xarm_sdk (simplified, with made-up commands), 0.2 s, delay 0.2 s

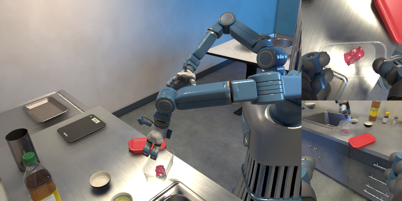R 499 -65 162, 29 92 -26, 95 -31 0, 110, tips 0 -67 116, 15 66 117, -15 66 117. L 601 384 129, 28 -8 -96, -29 -96 -1, 60, tips 0 42 112, 15 -40 113, -15 -40 113. Camera 477 1164 751, 14 -87 -47, -99 -10 -10
right.set_servo_cartesian([498.6, -64.5, 162.4, -179.6, -74.6, 71.8])
right.set_gripper_position(819)
right.move_thumb(0.0, -67.3, 116.0)
right.move_index(15.3, 65.6, 117.4)
right.move_middle(-15.1, 65.8, 117.3)
left.set_servo_cartesian([601.0, 384.5, 129.2, -179.7, -16.7, -17.2])
left.set_gripper_position(443)
left.move_thumb(0.0, 42.2, 111.7)
left.move_index(15.2, -40.3, 113.3)
left.move_middle(-15.3, -40.0, 113.0)

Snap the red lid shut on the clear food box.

right.set_gripper_position(816)
right.move_thumb(0.0, -67.2, 116.1)
right.move_index(15.3, 65.5, 117.5)
right.move_middle(-15.0, 65.7, 117.2)
left.set_servo_cartesian([604.8, 367.7, 126.4, -177.2, -15.0, -32.1])
left.set_gripper_position(681)
left.move_thumb(0.0, 61.3, 115.3)
left.move_index(15.3, -59.0, 117.0)
left.move_middle(-15.3, -57.6, 116.7)
